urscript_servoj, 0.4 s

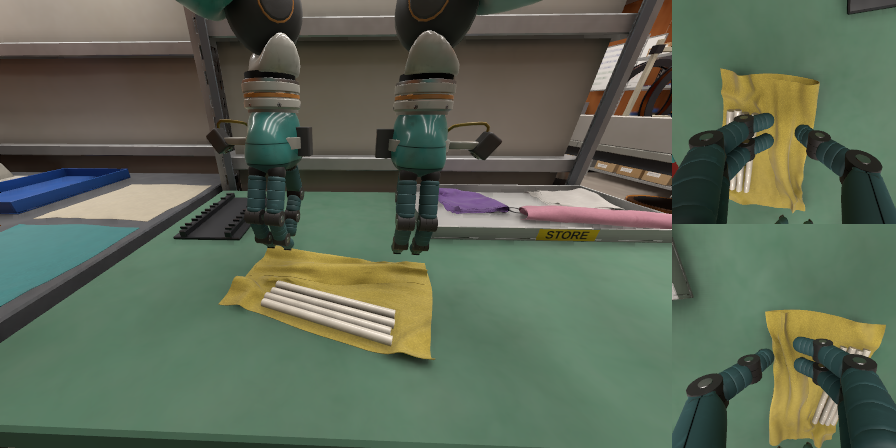R joints 104 43 -101 89 106 -68 -112, 477 -92 58, -4 0 -100, -99 11 4, 19, tips 0 -19 145, 12 17 146, -12 17 146. L joints 110 37 -109 84 -66 64 46, 487 68 60, -4 0 -100, 98 -21 -4, 20, tips 0 19 145, 12 -18 146, -12 -18 146. Torso joints 484. Base. Head 0 26. Camera 200 0 211, 90 0 -44, 0 -100 0
servoj([1.8210, 0.7553, -1.7545, 1.5611, 1.8527, -1.1910, -1.9564]) # right
rq_move(217) # right
set_thumb([0.000, -0.019, 0.145]) # right
set_index([0.012, 0.017, 0.146]) # right
set_middle([-0.012, 0.017, 0.146]) # right
servoj([1.9234, 0.6520, -1.8941, 1.4665, -1.1432, 1.1161, 0.8092]) # left
rq_move(215) # left
set_thumb([0.000, 0.019, 0.145]) # left
set_index([0.012, -0.018, 0.146]) # left
set_middle([-0.012, -0.018, 0.146]) # left
set_torso([0.484])
set_base([0.000, 0.000, 0.0000])
set_head([-0.0024, 0.4508])

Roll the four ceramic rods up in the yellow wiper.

servoj([1.8193, 0.7533, -1.7540, 1.5555, 1.8519, -1.1908, -1.9591]) # right
rq_move(211) # right
set_thumb([0.000, -0.020, 0.145]) # right
set_index([0.012, 0.019, 0.147]) # right
set_middle([-0.012, 0.019, 0.147]) # right
servoj([1.9194, 0.6454, -1.8935, 1.4546, -1.1439, 1.1161, 0.8058]) # left
rq_move(210) # left
set_thumb([0.000, 0.020, 0.146]) # left
set_index([0.012, -0.019, 0.146]) # left
set_middle([-0.012, -0.019, 0.146]) # left
